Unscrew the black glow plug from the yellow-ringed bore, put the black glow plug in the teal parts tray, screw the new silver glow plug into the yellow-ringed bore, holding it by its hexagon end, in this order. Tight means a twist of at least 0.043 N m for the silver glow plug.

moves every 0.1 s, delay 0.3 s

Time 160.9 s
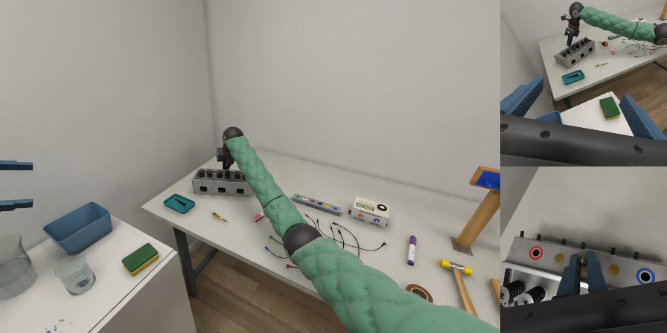C530 R469639484483591539597508524011e537626358 L368577360569539561552533421110e317610213

R503498499500518496500
R503498499500518496500
R502498499500519495500
R502498499500519495500
R502498499500518496500
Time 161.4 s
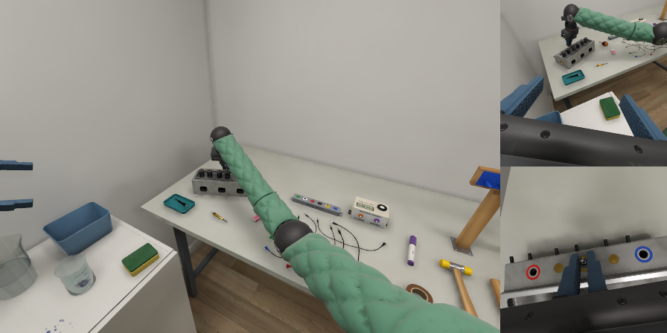C530 R469639485506591540599499489011e530622358 L368577360569539561552533421110e317610213

R503498499499518496500
R503498498499518496500
R503498498500519495500
R502498498500517496500
R502498498500513497500
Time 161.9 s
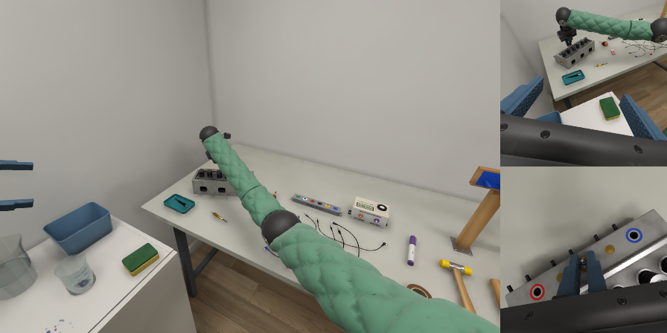C530 R470639485528590533588489454011e521612361 L368577360569539561552533421110e317610213

R502498498500508498500
hold
R502498498
hold
R502498498500500500500
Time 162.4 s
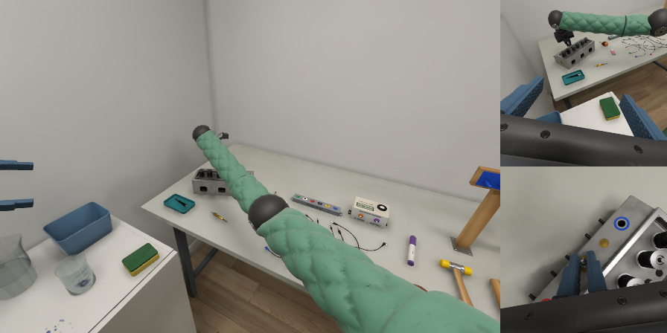C530 R470639484541588524574484434011e514602362 L368577360569539561552533421110e317610213

hold
hold
R502498498500500500510
R502498498500500500509
hold
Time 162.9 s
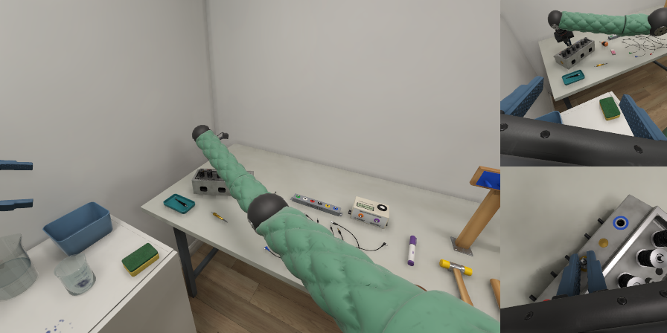C530 R470639484541588524573484434011e514602362 L368577360569539561552533421110e317610213

hold
R500497498500497501500
R500495499500493502500
R501494501501488503500
R502493502501484505500e512509501
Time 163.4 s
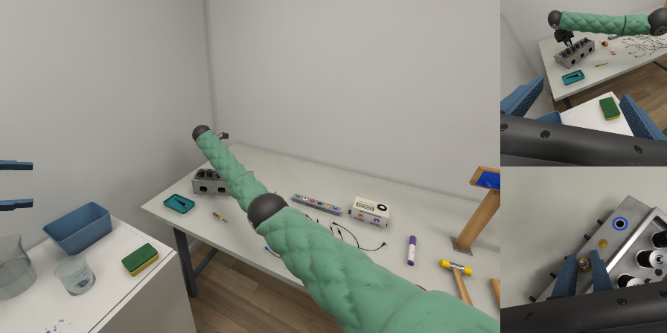C530 R470639484541588524574484434020e514603362 L368576360569539561552533421110e317610213

R501495500500482505500e514510501
R501496500500482505500
R499498499500481505497
R500498499501482505500
R500499499501482506500
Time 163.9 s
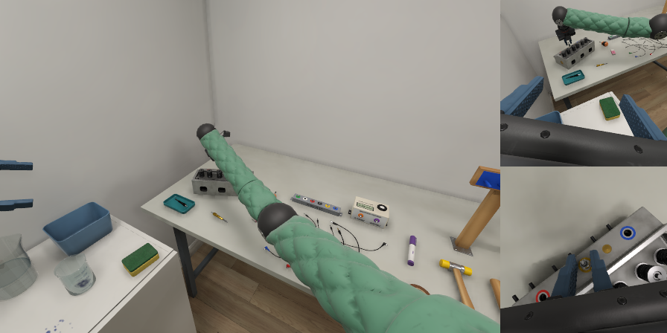C530 R470637485526590534590490457020e524613361 L368576360569539561552533421110e317610213

R501498500500482506500
R501499500500482505500
R499498499501481505500
R500499499501481505500
R501499499500482505500
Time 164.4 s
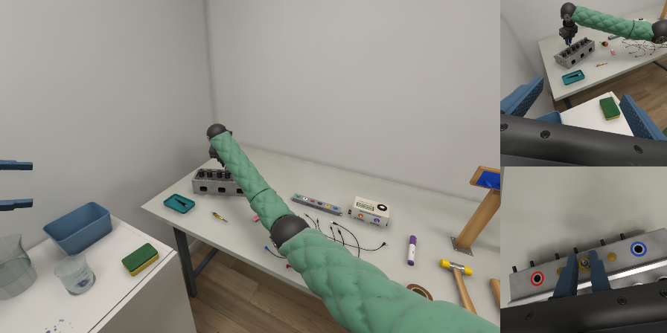C530 R470636485504592540600500490017e532621359 L368576360569539561552533421110e317610213

R500498499500481506500
R500497499501481506500
R501498498501482505500
R500499498500482505500
R500499499500482505500
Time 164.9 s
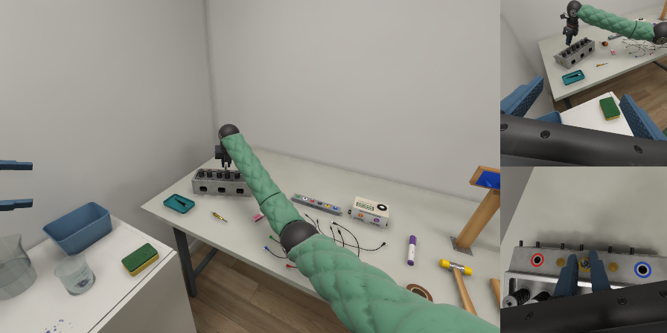C530 R468636485481590538596509527017e539625358 L368576360569539561552533421110e317610213

R500498499500481505500
R501498498500481506500
R501498498501482506500
R501498498501482505500
R500499498500482505500
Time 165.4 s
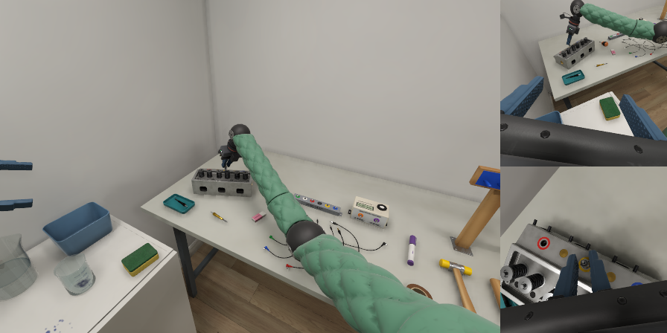C530 R468636485460587528579517559017e542624360 L368576360569539561552533421110e317610213

R500500498500481505500
R500502497501481505500
R501502497501482505500
R501502496500482505500
R501501496500483505500
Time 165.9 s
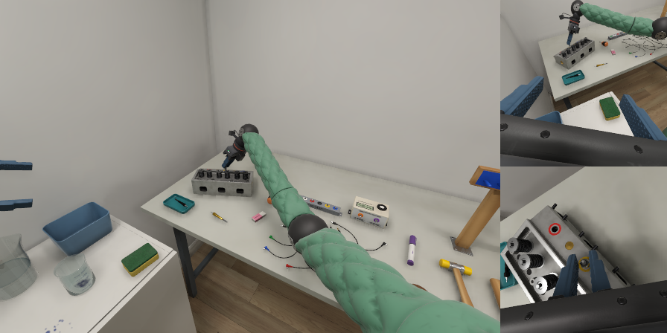C530 R468637484445583511552523582017e542618362 L368576360569539561552533421110e317610213

R501499497500487504500
R501498498500492502500
R501497498
hold
R502499498500500500500
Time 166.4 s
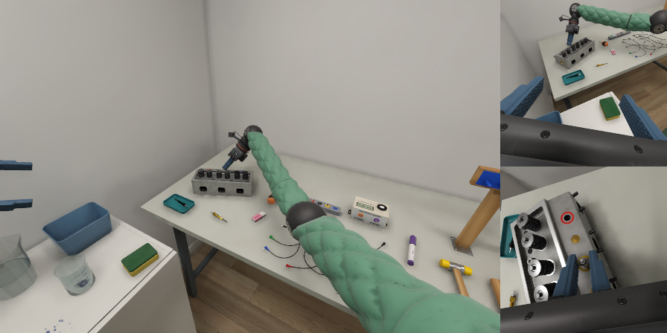C530 R467639483437578494523526594017e540610366 L368576360569539561552533421110e317610213

R501498499500500500483
R501498499
hold
hold
hold
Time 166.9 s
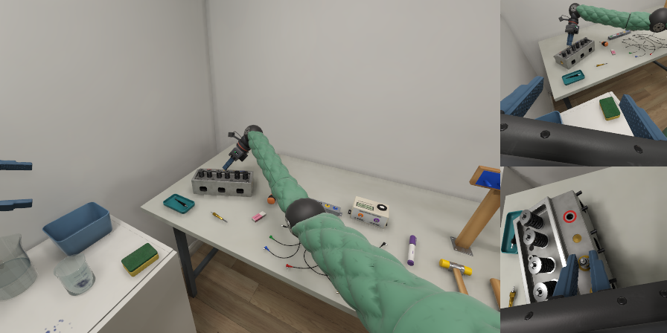C530 R467638483437578493522526594017e540609366 L368576360569539561552533421110e317610213

hold
R502498499500502500500
R502499499500506499500
R502499499500511497500
R502499500500516496500
R502499500500518496500
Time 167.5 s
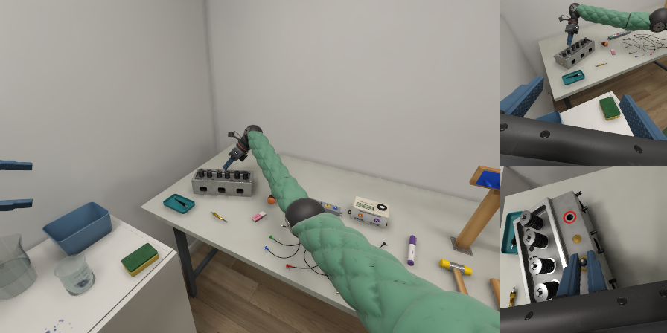C530 R467638483438578495524526594011e541611366 L368576360569539561552533421110e317610213

R502499500499519495500
R502499500499519495500
R502499500500518496500
R502499500500518496500
R502499500499518496500
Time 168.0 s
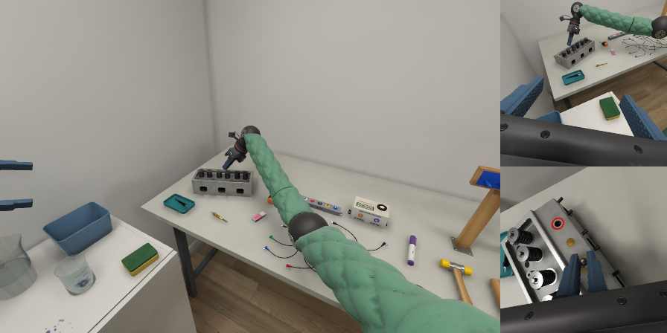C530 R468639484446583513555523581011e543622361 L368576360569539561552533421110e317610213

R502499500499518495500
R502499499499518495500
R502499499500519496500
R503499499500519496500
R503499499499518495500
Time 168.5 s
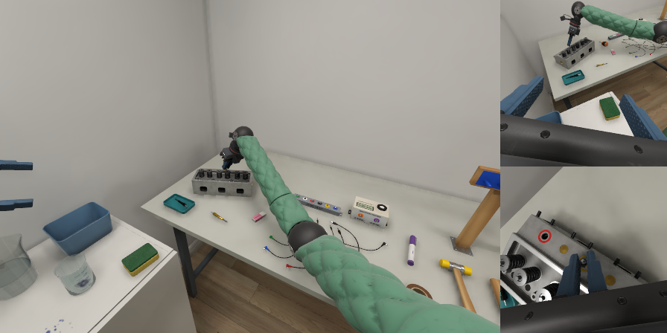C530 R468639484462588529581516557011e542626358 L368576360569539561552533421110e317610213

R503499499499518495500
R502499499499518496500
R502499499499519496500
R503499499499518495500
R503499499499518495500
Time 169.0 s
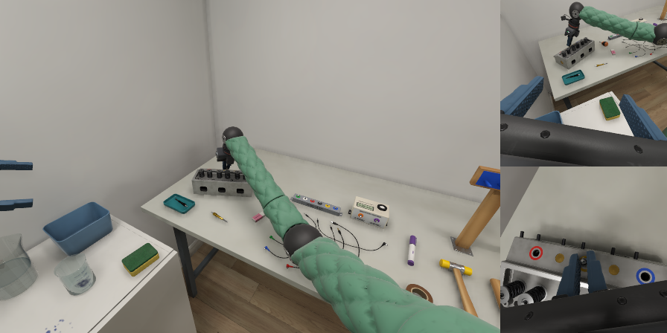C530 R469639485483590539597508524011e538626358 L368576360569539561552533421110e317610213

R503499499499519496500
R503499499499519496500
R503499499500518495500
R502499499500518495500
R502499498499518495500
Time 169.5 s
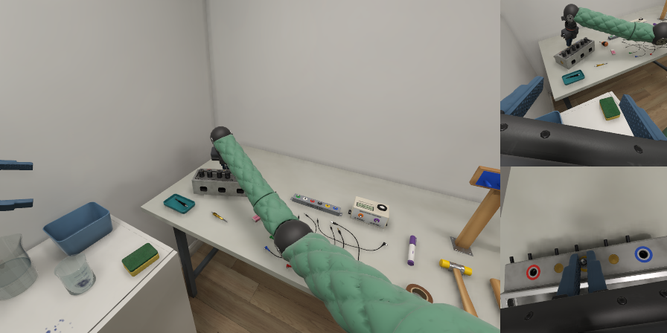C530 R469639485506591540599499488011e530621359 L368576360569539561552533421110e317610214

R503499498499519496500
R503499498500518496500
R503499498500518495500
R502499498499516496500
R502499498499513497500
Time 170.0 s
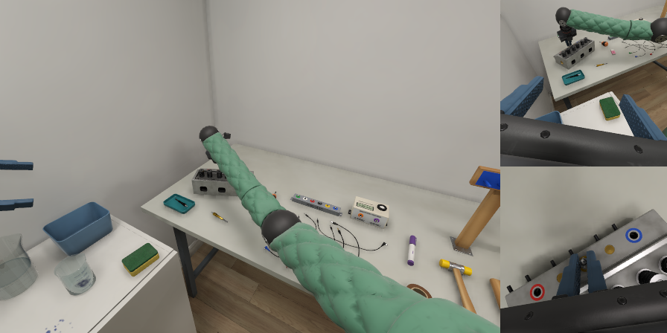C530 R470639485528590533588490454011e521612361 L368576360569539561552533421110e317610214

R502499497500509498500
hold
R502499498
hold
hold
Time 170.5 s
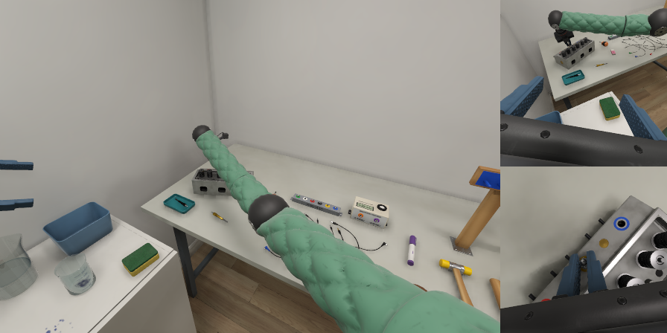C530 R470639484541588525573484434011e514602362 L368576360569539561552533421110e317610214

R502499498500499501510
R502499498500499501509
R502499498500500500500
R501497498
R500495498500497501500
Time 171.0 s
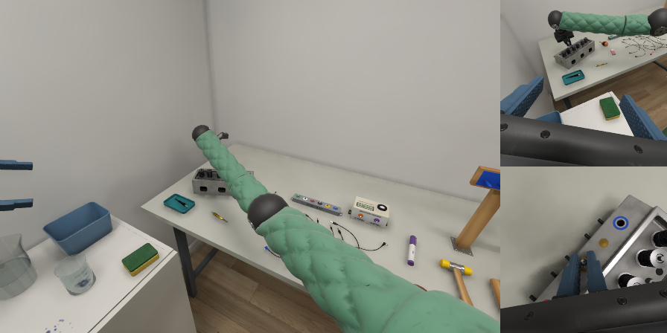C530 R471639484541588525574484434020e514603362 L368576360569539561552533421110e317610213

R500494500500493502500
R501493501500489503500
R501493501500485504500e511506500
R501495500500482505500
R501496500501481506500
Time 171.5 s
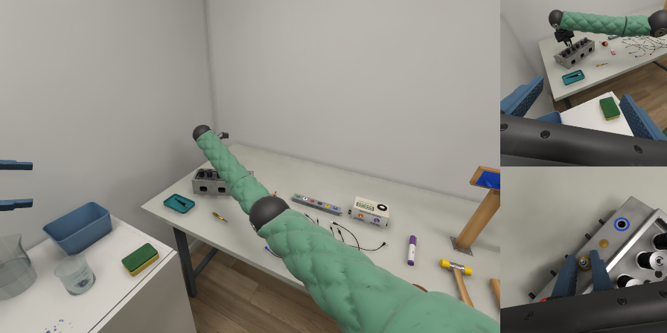C530 R470638484539588527577485438020e515605362 L368576360569539561552533421110e317610213

R500499499501481506497
R500499500500481505500
R499499500500482505500
R500498499501482505500
R501499499501481505500
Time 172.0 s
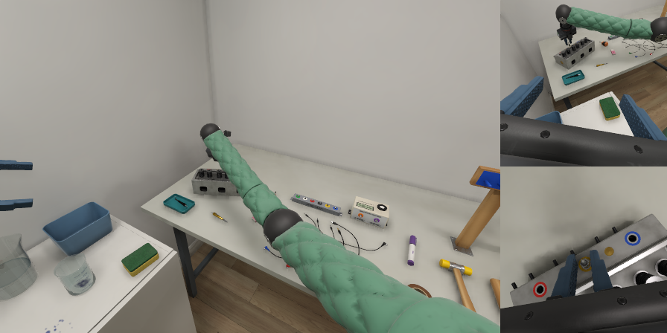C530 R470637485517591538595494470019e527617360 L368576360569539561552533421110e317610213

R500498499500481506500
R500499499500481506500
R501498499501482505500
R500498499501482505500
R500498499500482505500
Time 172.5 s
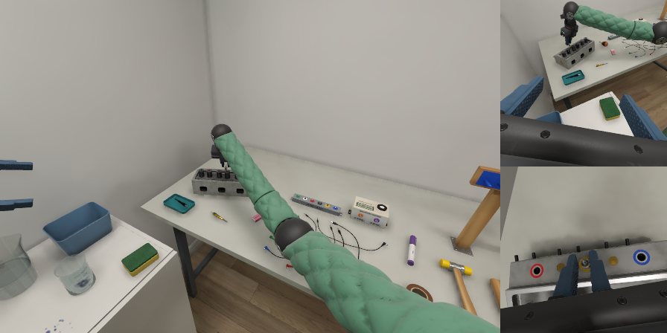C530 R469637485495591540600504505017e535624358 L368576360569539561552533421110e317610213

R501499499500481505500
R501498499500481506500
R500498498500482506500
R500498498501482505500
R500498498501481505500
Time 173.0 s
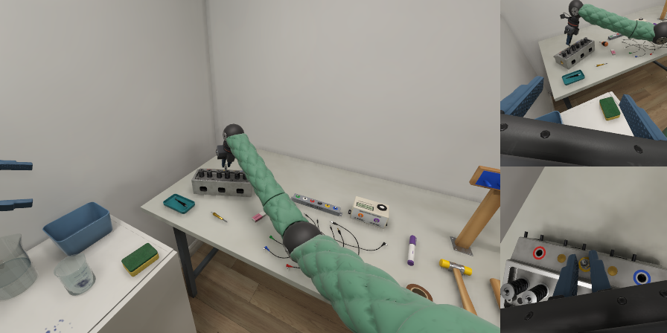C530 R469637485472590535591512540017e540625359 L368576360569539561552533421110e317610213

R500498498500481505500
R501499498500482505500
R501499498501482506500
R501500498501481506500
R500502497500482505500
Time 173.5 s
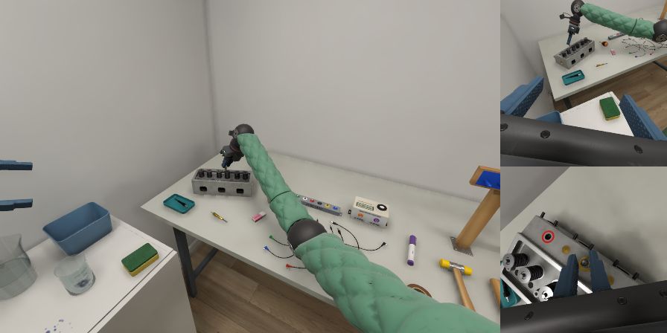C530 R468637485454586522569520569017e542622360 L368576360569539561552533421110e317610213

R500502497500482505500
R501501497501482505500
R501501496501483504500
R501499497500486504500
R501498498500492502500
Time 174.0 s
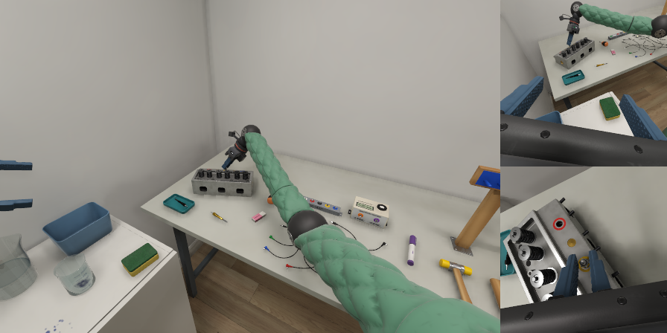C530 R467638484440580504539525589017e542615364 L368576360569539561552533421110e317610213

R502498498500497501500
hold
hold
R501498498500500500483
hold
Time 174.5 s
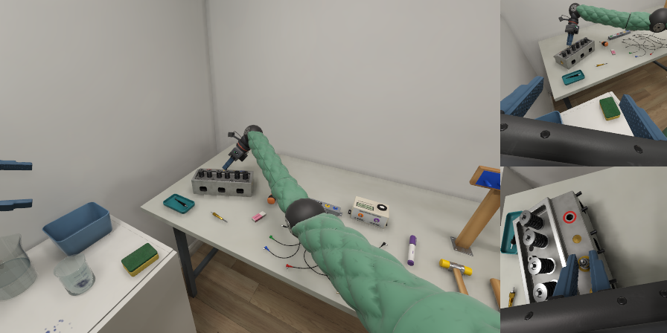C530 R468639483437577493521526594017e540610366 L368576360569539561552533421110e317610213

hold
R501498499
R501498499500503499500
R501498499500507498500
R501498500500511497500
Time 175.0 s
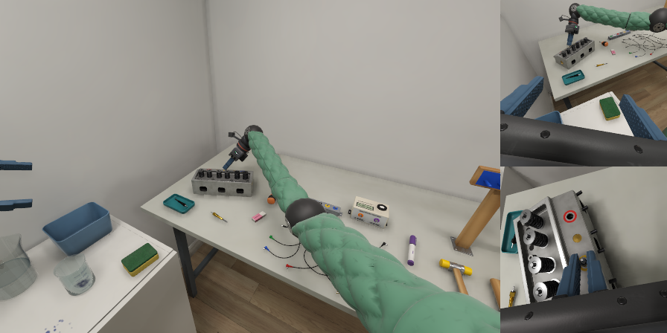C530 R467639483437577493521526594011e540609366 L368576360569539561552533421110e317610213

R501498500500515496500
R501499500500518496500
R501499500500518496500
R501499500500519496500
R501499500499519496500
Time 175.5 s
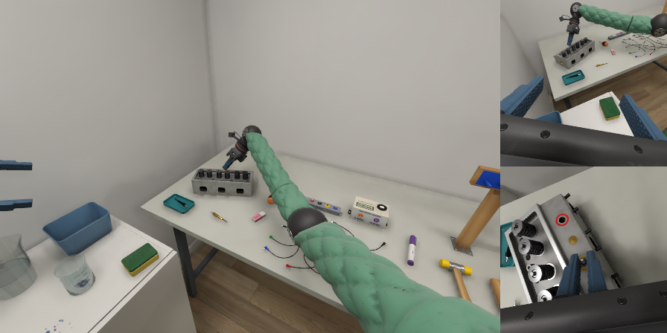C530 R468639484442581507544524586011e542618363 L368576360569539561552533421110e317610213

R501499500499519496500
R502499500500519495500
R502499500500519495500
R502499500499518496500
R502499500499519496500
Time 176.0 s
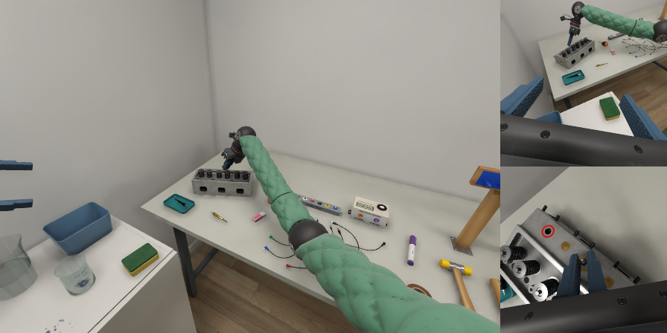C530 R468639484455586524571519567011e543624360 L368576360569539561552533421110e317610213

R502499500500518496500
R502499500500519496500
R502499500499519496500
R502499500499519495500
R502499500500518496500
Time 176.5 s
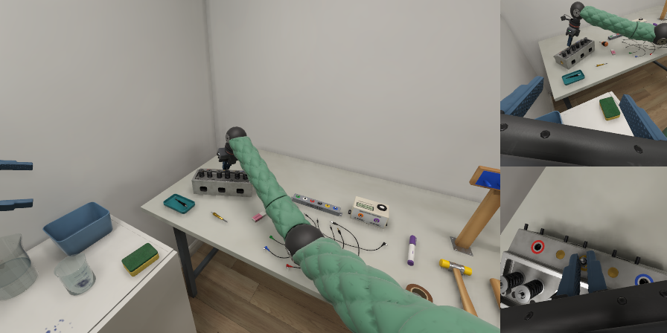C530 R469639484476590537593511534011e540627358 L368576360569539561552533421110e317610214

R503499500500518496500
R503499500500518496500
R503499500500519495500
R503499500500518495500
R503499500500518496500
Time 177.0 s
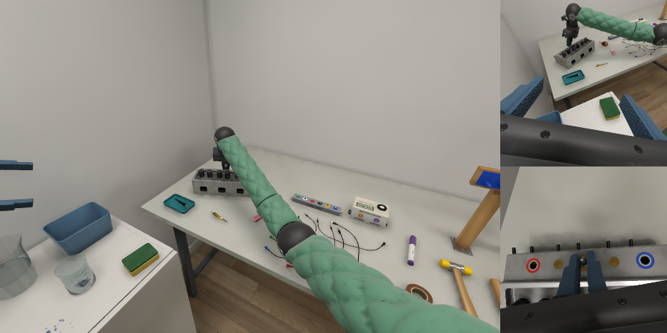C530 R469639485499591541600502499011e533624358 L368576360569539561552533421110e317610214

R503499499500519496500e480477508
R503499499500519495500
R503499499499519495500
R503499499500518496500
R503499499500518496500
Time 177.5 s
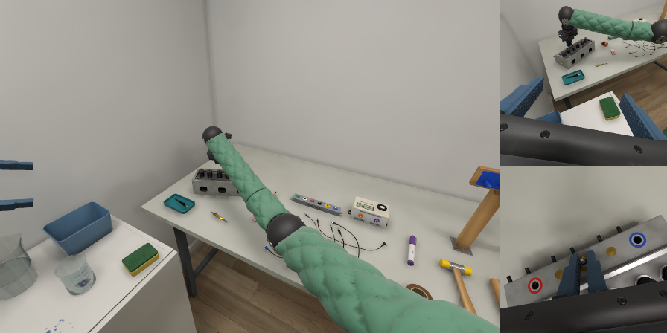C530 R470639484522591536593492464011e525616360 L368576360569539561552533421110e317610214

R503499499499517496500
R503499498500513497500
R503499498500508498500
hold
hold
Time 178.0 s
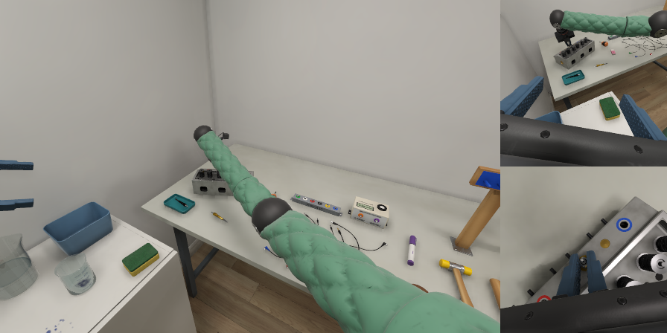C530 R470639484539588526576485437011e516604362 L368577360569539561552533421110e317610214

R503499499500500500500
hold
hold
R503499498500500500510
R503499498500500500509
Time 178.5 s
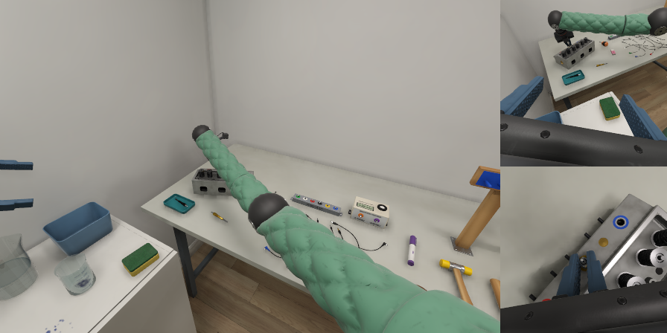C530 R470639484541588524574484434011e514602362 L368576360569539561552533421110e317610213

hold
R502498498
R500496499500497501500
R500494500501493502500
R501494500501488503500
R501493501500484504500
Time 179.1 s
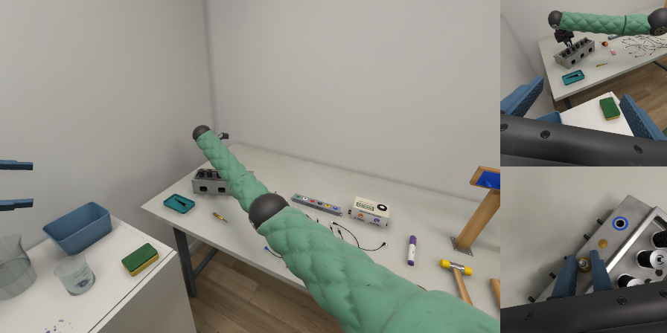C530 R471639484541588524574484434020e515603362 L368576360569539561552533421110e317610213

R500494501500482505500
R500496500500482505500
R500499499501481505497
R501499499501482506500
R501499499500482506500
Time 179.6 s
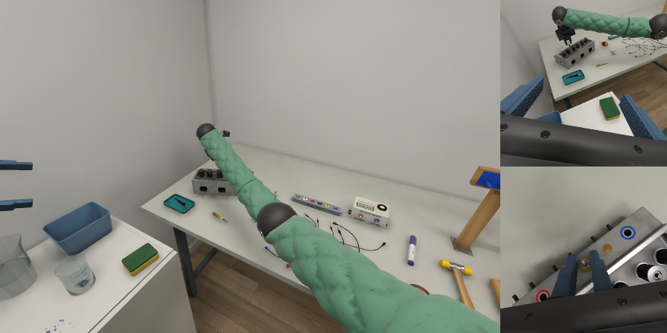C530 R470637485526590534590490457020e523613361 L368576360569539561552533421110e317610213

R500498499500481505500
R500499500501481505500
R500498500501482505500e511502501
R500499499500482505500
R501498499500481506500
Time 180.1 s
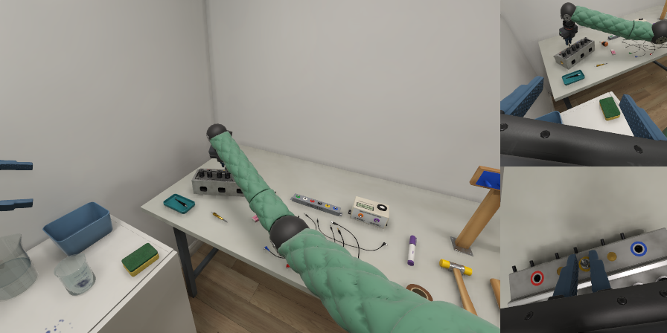C530 R469637485504591540600499491017e532622359 L368576360569539561552533421110e317610213

R500499498500481506500
R501498499501481505500
R500498499501482505500
R500498499500482505500
R500499498500481505500
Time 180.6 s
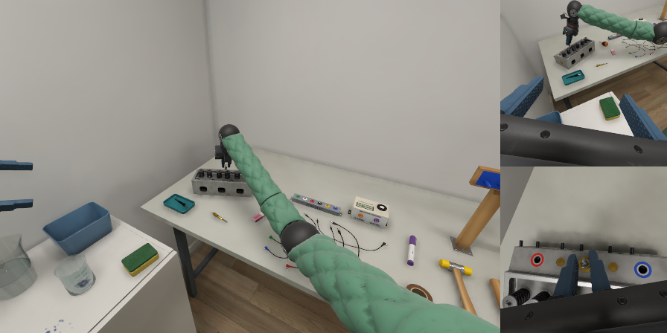C530 R469637485481590538596509527017e539625358 L368577360569539561552533421110e317610213

R500498498500481506500
R501498498500482506500
R501498499501482505500
R501498498501481505500
R500499498500481505500
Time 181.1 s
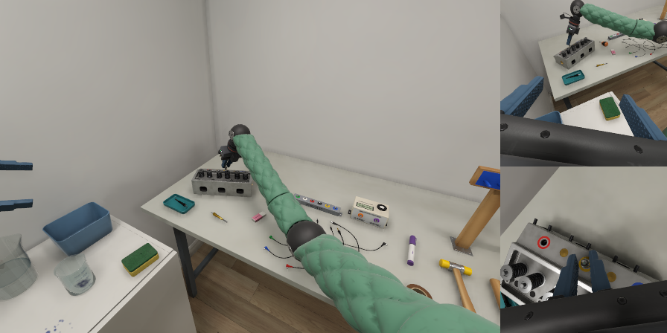C530 R468637485460587528579518558017e542624359 L368577360569539561552533421110e317610213

R500500498500482505500
R500501497501482506500
R501502496501482506500
R501502496500482505500
R501501497500483504500
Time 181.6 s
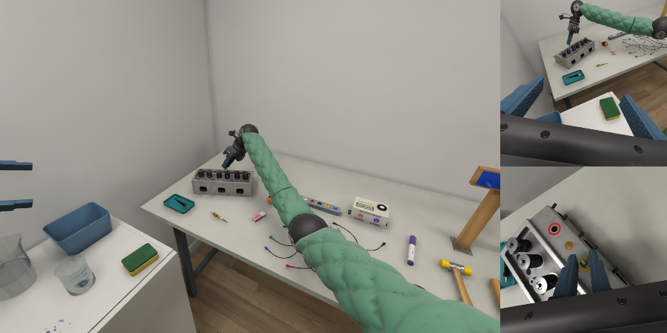C530 R468638484445583511552523582017e543619362 L368577360569539561552533421110e317610213

R501499498501487504500
R501498497500492502500
R501498498500497501500
hold
R502499498500500500500
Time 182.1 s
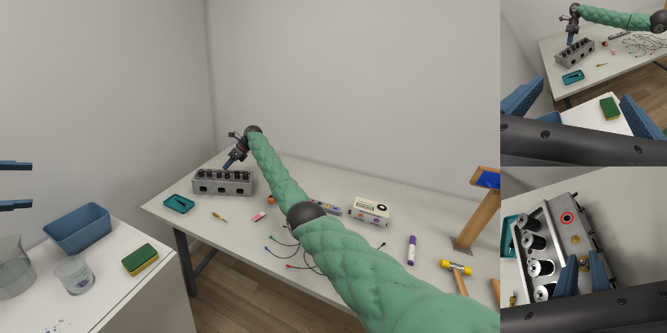C530 R467639483437577494523526594017e541610366 L368577360569539561552533421110e317610213

R502498498500500500495
hold
R501498499500500500496
hold
R501498499500502499497
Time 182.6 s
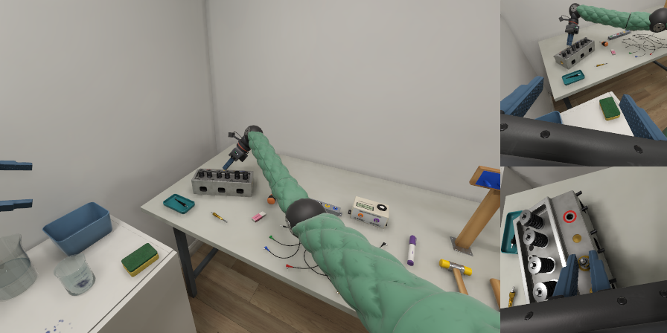C530 R467639483437577493522526594012e541610366 L368576360569539561552533421110e317610213

R501498499500506498497
R501498500500511497497
R501498500500516497500
R501498500500518496500
R501498500500518496497
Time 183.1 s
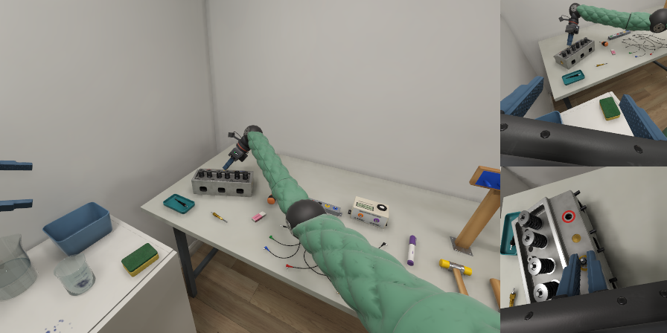C530 R468639483439579497528526593011e542613365 L368577360569539561552533421110e317610213

R501498500500518496500
R501498500499517496500
R501498500499517496500
R502498500500518496500
R502498500500518496500
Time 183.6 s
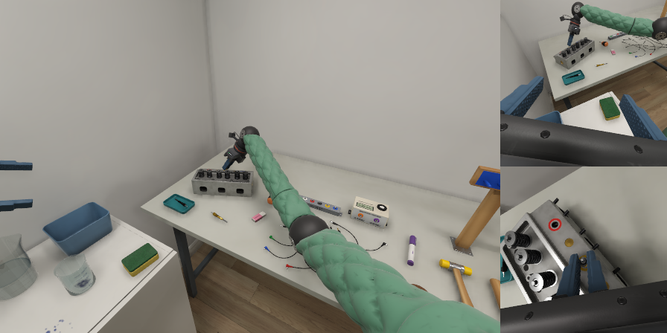C530 R468639484448584516559522578011e543623360 L368577360569539561552533421110e317610213

R502498500499518496500
R502499500499518496500
R502499500500518496500
R502499500500518496500
R502499500499518496500
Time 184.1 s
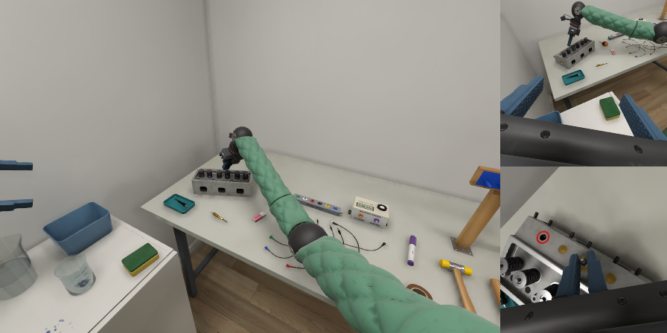C530 R468639484462588529581516556011e543626358 L368577360569539561552533421110e317610213

R502499500499517496500
R502499500500517496500
R502499500500518496500
R503499500500518496500
R503499500499518496500
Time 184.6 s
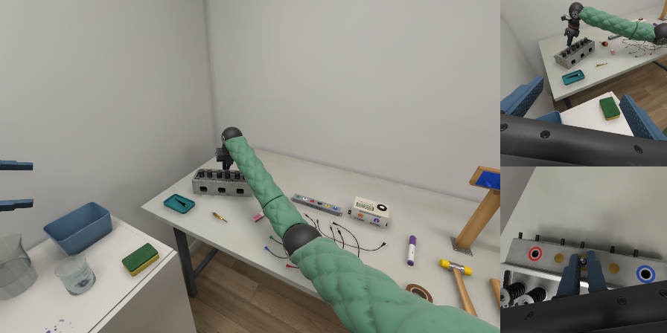C530 R469639484484591539597508522011e537626358 L368577360569539561552533421110e317610214

R503499500499518496500
R503499500500518495500
R503499499500517495500
R503499499500518496500
R503499499500517496500
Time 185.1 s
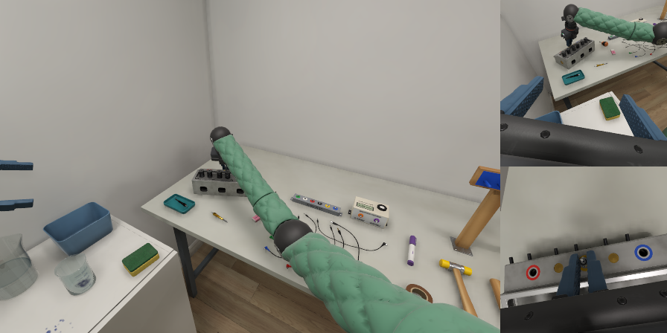C530 R469639485506592540599499487011e530621359 L368577360569539561552533421110e317610214

R503499499499517496500
R503499499499518495500
R503499499500518495500
R503498498500518496500
R503498497500516497500
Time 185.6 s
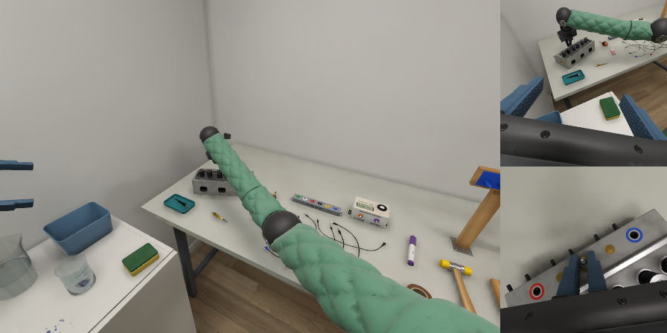C530 R470639484527590533589490455012e521612361 L368577360569539561552533421110e317610214

R502498497500513497500
R502498496500509497500
hold
hold
R502498497499500500510
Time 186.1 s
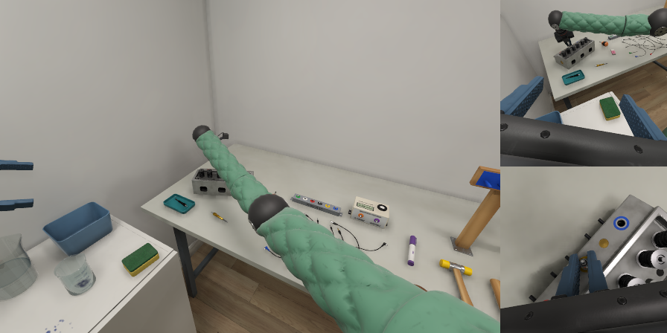C530 R471639484543587523571483432013e513600362 L368577360569539561552533421110e317610213

R502498496499500500508
hold
hold
R501497498
R500495498
